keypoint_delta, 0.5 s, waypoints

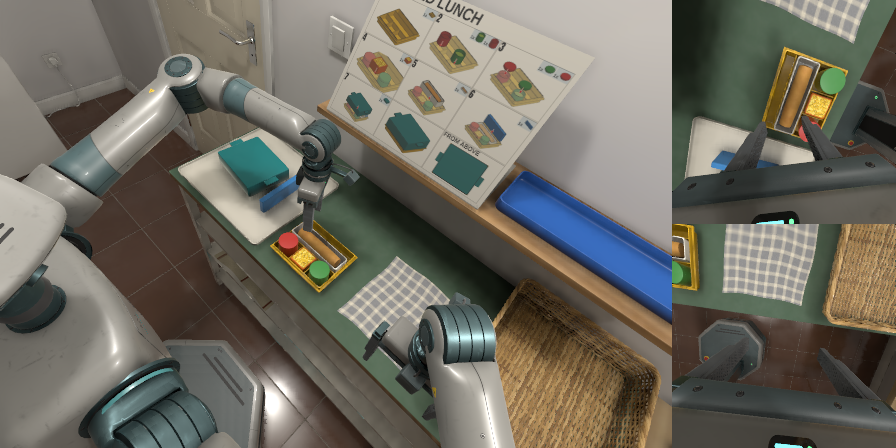R 186 636 129, 0 100 0, 72 0 -69, 128. L 17 711 549, 0 100 0, -28 0 -96, 65. Base. Camera 825, 9 80 60, 99 -11 0

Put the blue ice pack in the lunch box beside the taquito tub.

R500500500500501500500500500 L447499584555500502447500498 B500500500
